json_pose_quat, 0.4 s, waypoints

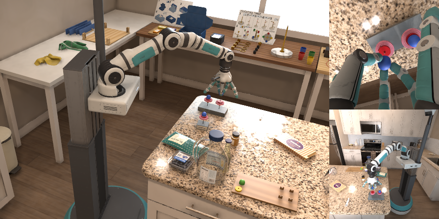R 645 399 153, 0 0 -100, 5 100 0, 22, tips 0 -19 146, 100 -32 140, 12 16 146, -11 15 146, -96 -31 141. Base. Camera 592 -1577 1204, -13 84 -52, 98 18 4
{"arm": {"position": [0.645, 0.399, 0.153], "rotation": [0.001, 0.026, 1.000, -0.001], "gripper": 0.022, "thumb": [0.000, -0.019, 0.146], "index": [0.100, -0.032, 0.140], "middle": [0.012, 0.016, 0.146], "ring": [-0.011, 0.015, 0.146], "little": [-0.096, -0.031, 0.141]}, "base": [0.000, 0.000, 0.000]}

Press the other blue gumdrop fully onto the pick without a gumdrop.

{"arm": {"position": [0.645, 0.399, 0.144], "rotation": [0.000, 0.026, 1.000, -0.001], "gripper": 0.007, "thumb": [0.000, -0.014, 0.144], "index": [0.103, -0.034, 0.137], "middle": [0.009, 0.013, 0.145], "ring": [-0.009, 0.013, 0.145], "little": [-0.096, -0.032, 0.141]}}
